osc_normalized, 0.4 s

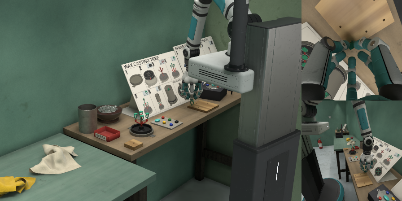R 531 -187 67, 1 -7 -100, -18 98 -8, 26, tips 0 -21 147, 20 -7 146, 12 17 146, -12 17 146, -20 -7 146. Base. Camera -1045 1407 865, 72 -60 -35, -64 -77 1

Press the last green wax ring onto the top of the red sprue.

[-0.002, -0.006, -0.105, 0.001, 0.001, -0.006, 0.76, 0.000, 0.038, -0.006, -0.023, 0.013, -0.004, -0.013, -0.019, 0.000, 0.012, -0.026, 0.000, 0.021, 0.008, -0.003, 0.000, 0.000, 0.000]
